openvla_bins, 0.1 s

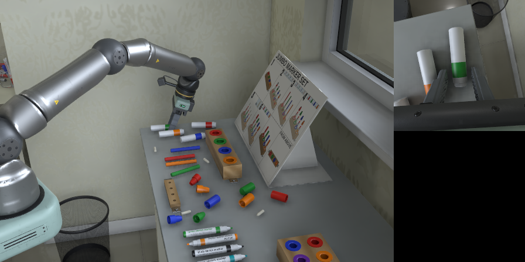R -89 -19 1677, -35 84 41, -7 -46 89, 36. Base. Camera 763, -2 -89 -46

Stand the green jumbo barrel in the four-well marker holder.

128 129 128 128 128 128 84 128 128 128
